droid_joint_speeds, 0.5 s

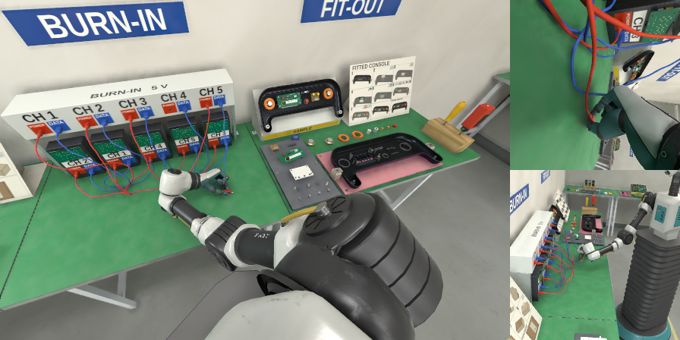R joints 32 -3 46 -55 -98 52, 441 -344 13, -64 -33 -69, 45 -89 0, 2, tips 15 34 124, 16 58 125, 6 44 74, -10 40 66, -21 39 59. Torso joints 370. Base. Head -49 49. Camera 55 -62 688, 42 -50 -76, -75 -66 2

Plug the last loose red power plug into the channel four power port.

[0.01, -0.01, 0.02, -0.01, -0.02, -0.02, 1.00, 0.000, 0.020, -0.007, 0.002, -0.020, -0.008, 0.000, 0.000, -0.007, 0.000, -0.002, -0.008, 0.002, 0.002, -0.008, 0.000, 0.000, 0.000, 0.000, 0.00, 0.00]
